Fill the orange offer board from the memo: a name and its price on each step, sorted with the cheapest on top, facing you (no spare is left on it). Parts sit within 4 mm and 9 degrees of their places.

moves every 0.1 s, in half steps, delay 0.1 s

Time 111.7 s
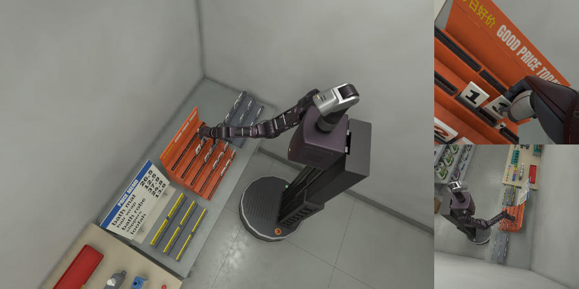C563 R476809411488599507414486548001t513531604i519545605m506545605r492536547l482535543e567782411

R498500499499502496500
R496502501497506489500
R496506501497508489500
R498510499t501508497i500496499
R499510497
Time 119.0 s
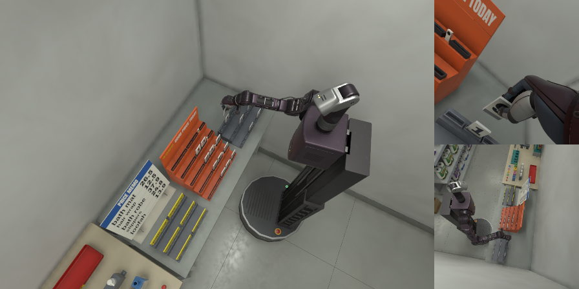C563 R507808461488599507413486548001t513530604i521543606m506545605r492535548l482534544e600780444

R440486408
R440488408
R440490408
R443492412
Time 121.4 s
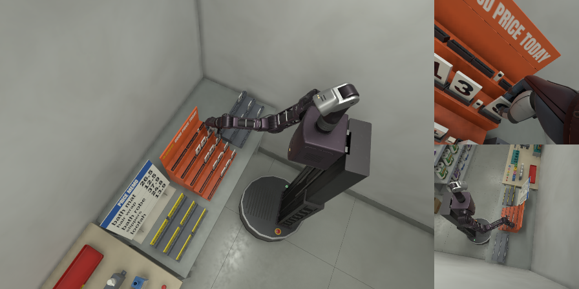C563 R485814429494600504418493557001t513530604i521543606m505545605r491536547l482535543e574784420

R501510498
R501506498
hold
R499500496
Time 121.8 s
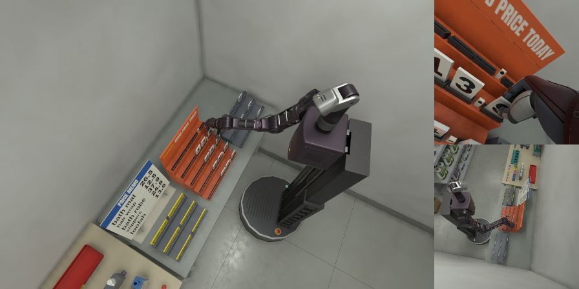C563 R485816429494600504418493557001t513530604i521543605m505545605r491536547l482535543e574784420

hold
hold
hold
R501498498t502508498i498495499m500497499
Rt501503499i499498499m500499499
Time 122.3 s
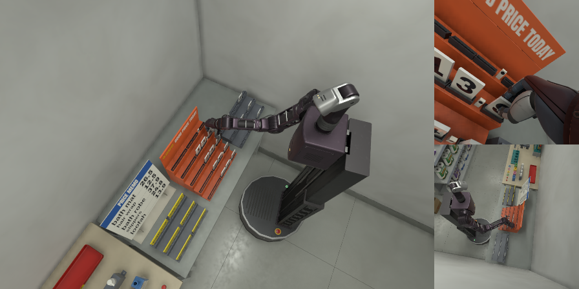C563 R485816429494600504418493557001t513530604i521543605m505545605r491536547l482535543e574784419

R501496498t500499500i500500499m500501500
R501492498t500497500i501505500m500503500
R501476498t500496499i501507500m500505500
R503456499t500490500i501515499m500512500r500500501l500500502
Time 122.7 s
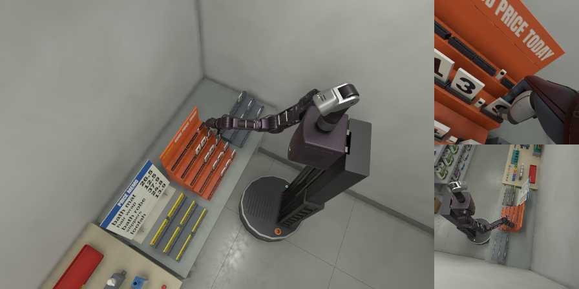C563 R485815429494600504418493557005t512527604i520543606m505547605r491536547l482535543e574784420

R506436506t500492500i500515499m500511500r500498505l500499503e491496503
R511428516502498501500t500496500i499511499l501497504e489506444
R533464540502496501500i499505500r500499503l500498504e514518439
R559512564502494501500t500501500r500500502l500500503
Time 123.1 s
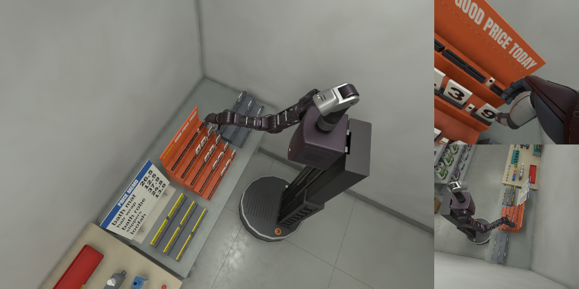C563 R486804431493600504418492556026t512519604i521558605m505558605r491534551l482534546e572784416

R568538580503492503500r500500502l500500502e581516561
R569546584505492504500e592506585
R565550583503492503500r500500502l501500501e589498576
R563550576503494505500e581494554
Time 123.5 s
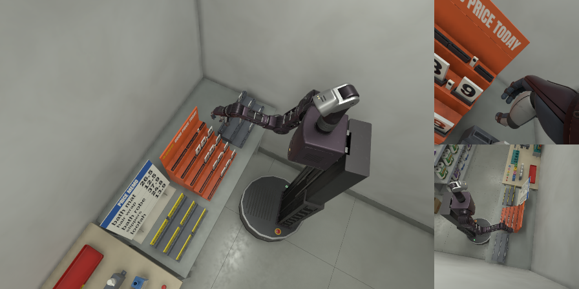C563 R498809446491599506415489552026t512520604i520559605m505558605r491534554l482533549e586787423

R561550571503494503500e574492544
R556548565501496503500r500500501l500500501
R537546546
R516544520
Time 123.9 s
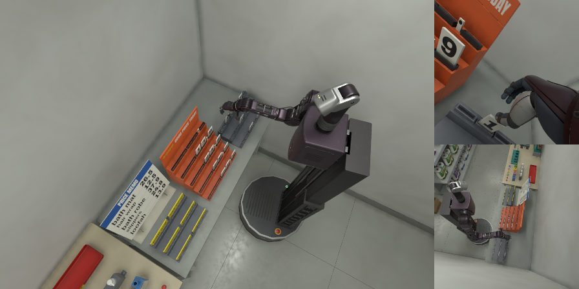C563 R510819462489599507413487548026t512520604i520559605m505558605r492534555l482533550e601786433

R502528501
hold
hold
hold
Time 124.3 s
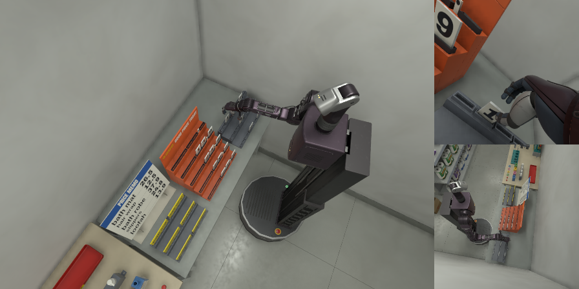C563 R513826464488599506413487548026t512520604i520559605m505558605r492534555l482533550e603786433

hold
R498516499502500501500t500504500i500496500m500496500
R496532499
R497544497i500496500m500496500
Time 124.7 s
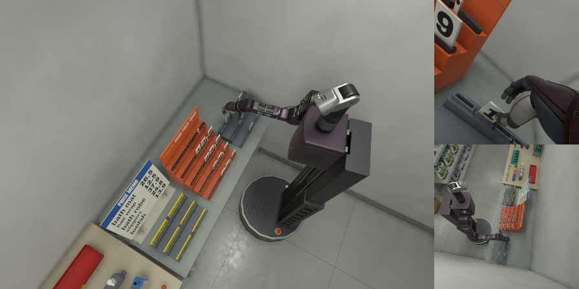C563 R513827465488599507413486548024t512521604i520558605m505558605r492534555l482533550e603786433

R499540497t500503500i500496500m500496500
R501526498t500503500i500496500m500496500
R501510498t500503500i500496500m500496500
Rt500503500i500496500m500496500
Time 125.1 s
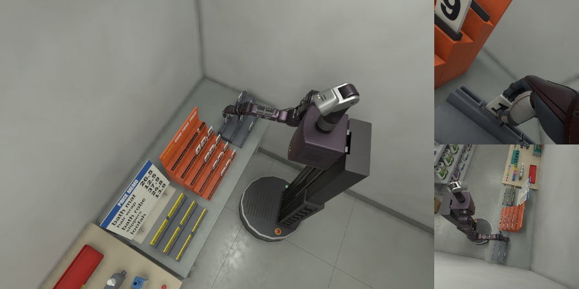C563 R512834464488599507413486548014t513525604i520553605m505552605r492534555l482533550e602786431

R499500497t500503500i500496500m500496500
Rt500503500i500496500m500495500
Rt500503500i500496500m500495500
Rt500503500i500495500m500495500
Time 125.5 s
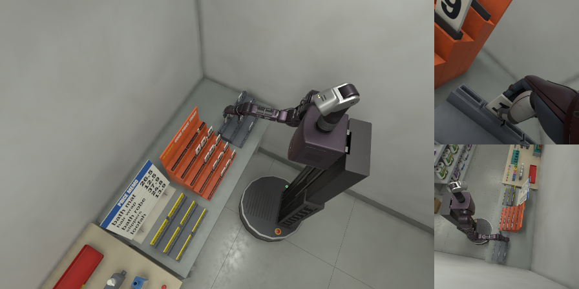C563 R512835464488599507413486548005t513529604i520547605m505546605r492534555l482533550e601786431

Rt500500501i500495500m500499500
Rt500502499i499500499m500499499
R500498500t501508497i499499499m500497498r500500498l500500498
R501480498t501510496i499498498m500496498l501500498
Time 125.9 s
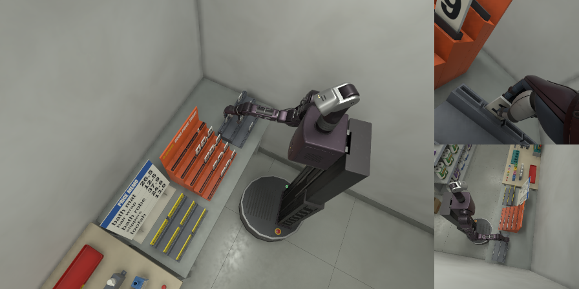C563 R512835464488599507413486548003t513529605i520545605m505545605r492534555l482533550e601786431

R501454498r500500497
R501422498t500508498i499496499l501500498
R499398497t500507498m499495498r500500498
R491388491r500500498l500500498
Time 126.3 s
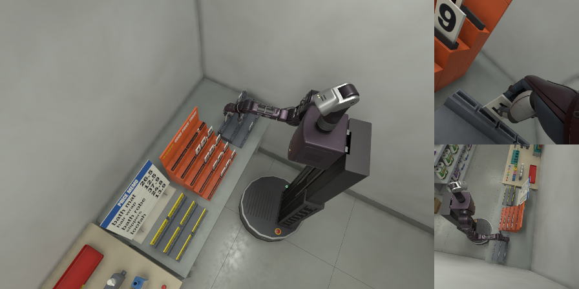C563 R512826464488599507413486548001t513531604i520545605m506545605r492534553l483533548e603786432

R482390479
R470398465m500496498r500500498l500500498
R457410452
R452438448r500500498l500501498
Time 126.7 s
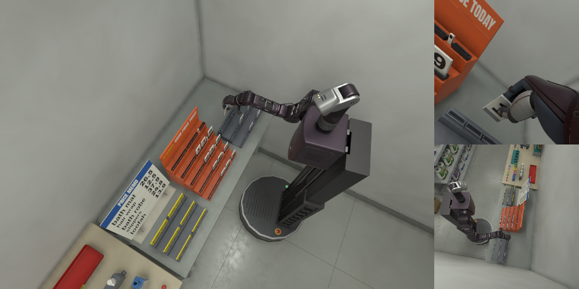C563 R509804461488599507413486548001t513531604i520545605m505544605r492534551l482533546e598784436

R455462451
R455470451501498503500e461478527
R446476442r500501499l500501499e463436599
R437486430e441400628
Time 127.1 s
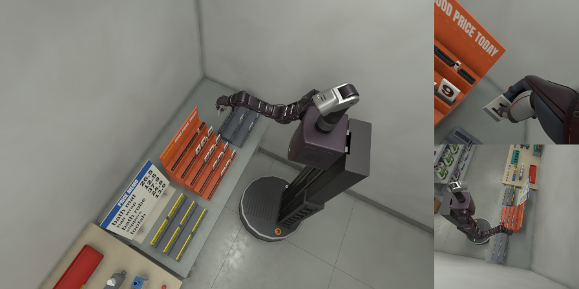C563 R499794451487599507413485548001t513531604i520545605m506544605r492533549l482534544e586782436

R430498424e413390597
R424500418e396404546
R423500415m499496498r500501499e396428501
R424496412497500501500e400448471
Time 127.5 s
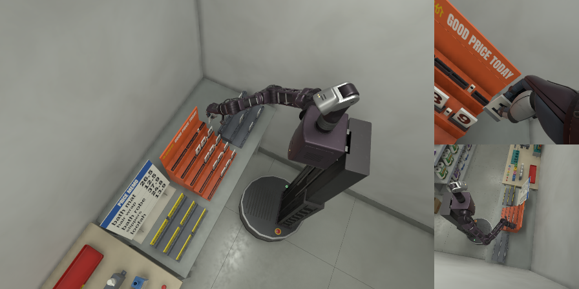C563 R483792434487599508413485547001t513531604i520545605m506544605r492534548l482535543e565760453

R423496413e408466446
R425496416499500502500e418482429
R425500416e427488417
R427502417
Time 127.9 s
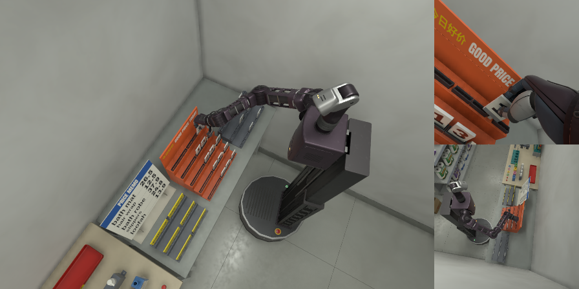C563 R469792418487599508414485548001t513531604i520545605m505544605r492535547l482535543e551755444

R442512432
R470526463
R492528487
R503516499
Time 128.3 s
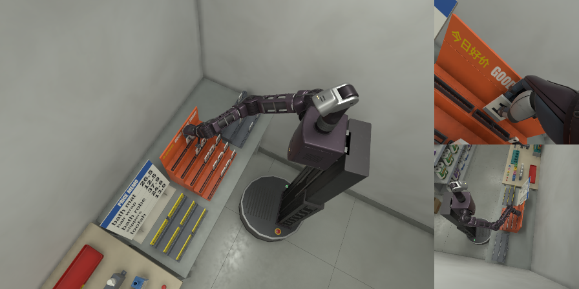C563 R457795406487599508414484548001t513531604i520545605m505544605r492535547l482535543e541754429

hold
hold
hold
hold
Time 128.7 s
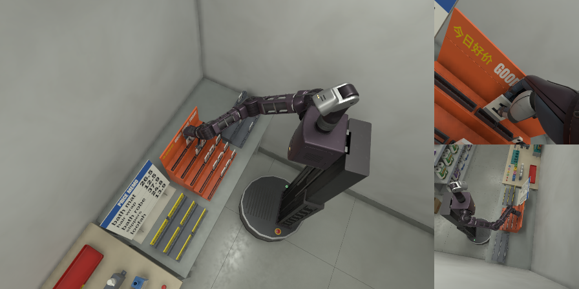C563 R457797406486599508414484548001t513531604i520545605m505544605r492535547l482535543e541755428

hold
R501500498501498498500
R498500499499492496500
R498502499500490494500
